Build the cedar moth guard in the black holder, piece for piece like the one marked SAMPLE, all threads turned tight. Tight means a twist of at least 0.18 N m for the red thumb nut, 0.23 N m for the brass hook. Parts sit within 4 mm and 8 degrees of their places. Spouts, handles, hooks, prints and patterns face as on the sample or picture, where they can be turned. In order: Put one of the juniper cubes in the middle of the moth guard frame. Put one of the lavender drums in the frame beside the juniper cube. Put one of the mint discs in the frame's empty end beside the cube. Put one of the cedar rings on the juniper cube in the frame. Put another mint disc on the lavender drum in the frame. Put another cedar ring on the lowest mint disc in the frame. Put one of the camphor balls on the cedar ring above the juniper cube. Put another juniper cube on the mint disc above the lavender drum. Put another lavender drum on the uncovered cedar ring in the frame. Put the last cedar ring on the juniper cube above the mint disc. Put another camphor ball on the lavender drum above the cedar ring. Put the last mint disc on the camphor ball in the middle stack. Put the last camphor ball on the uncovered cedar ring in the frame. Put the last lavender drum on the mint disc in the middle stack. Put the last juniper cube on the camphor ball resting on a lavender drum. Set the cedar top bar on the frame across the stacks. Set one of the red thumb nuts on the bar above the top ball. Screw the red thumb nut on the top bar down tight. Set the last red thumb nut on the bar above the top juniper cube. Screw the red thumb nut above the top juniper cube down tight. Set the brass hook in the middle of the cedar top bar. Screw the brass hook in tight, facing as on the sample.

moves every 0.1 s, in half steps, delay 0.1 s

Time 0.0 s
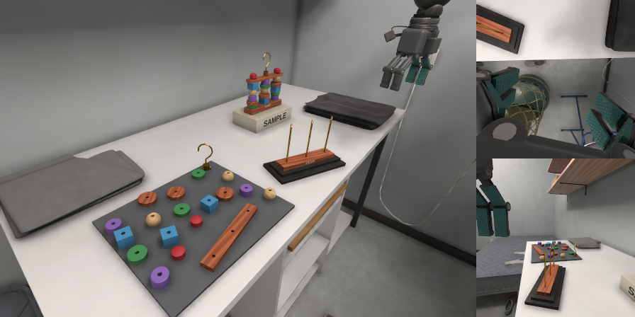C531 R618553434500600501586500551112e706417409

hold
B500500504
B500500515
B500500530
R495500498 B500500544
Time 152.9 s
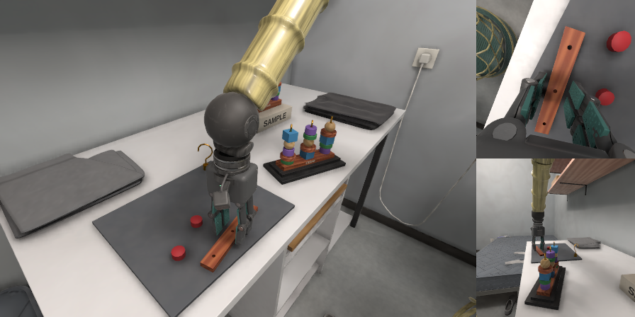C531 R498603343500600500412500548041e564468409

hold
hold
R500498500500500500473
hold
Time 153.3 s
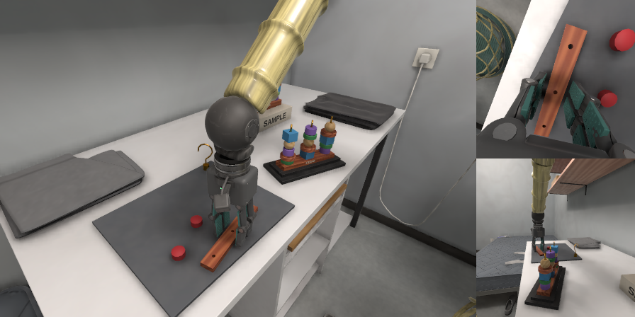C531 R498603344500600500412500548038e564468409

hold
hold
hold
hold
R500484500
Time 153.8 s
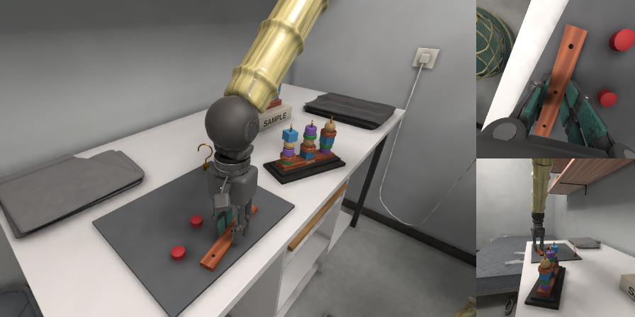C531 R498603344500600500412500548027e564468409

R503468500
R518446511
R537436524e549456532
R555438537500502500500e563454546
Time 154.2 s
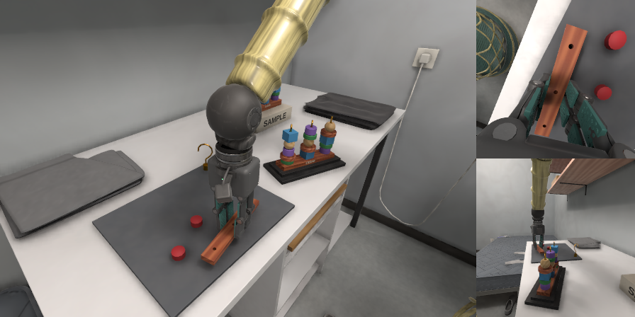C531 R501595345499600500412499548027e570460412

R572450549499504498500e573452548
R578460554500510497500e577456550
R579462558500514497500e581462549
R577464565502520499500e586462547
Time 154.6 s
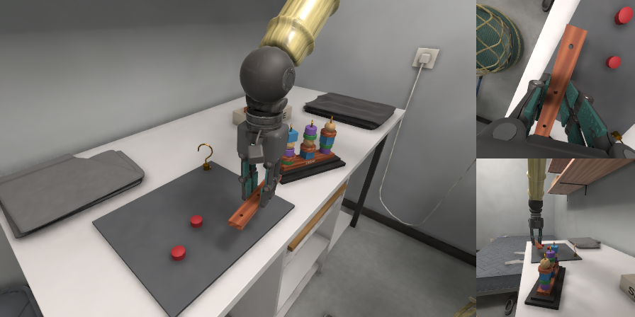C531 R516584356499600500415500553027e587451423

R573464569502524499500
R568466573500528497500
R564466574500530497500e595474542
R558466579502530499500e598480543
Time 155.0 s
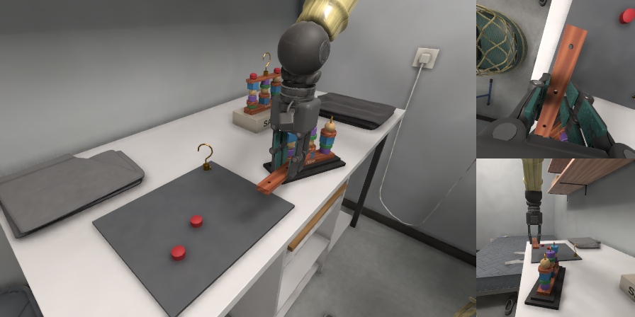C531 R531577371499600500426500567027e607444432

R553464583502530499500e601484540
R550464586500530497500e601488537
R544466588500528497500e600492533
R541466591502524499500e597498530
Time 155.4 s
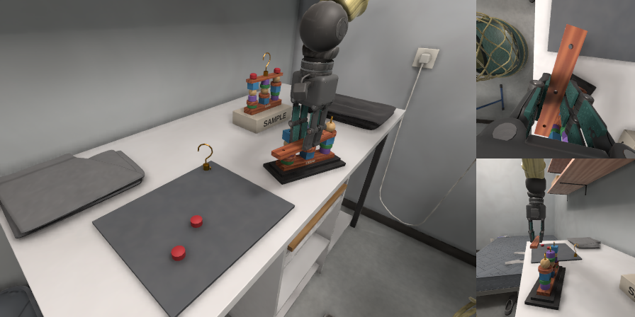C531 R543569389500600499443501582027e629441441

R537468592502522499500e593504528
R533474590502516499500e583510526
R526486583502510499500e569514522
R517502559502506499500e540514516
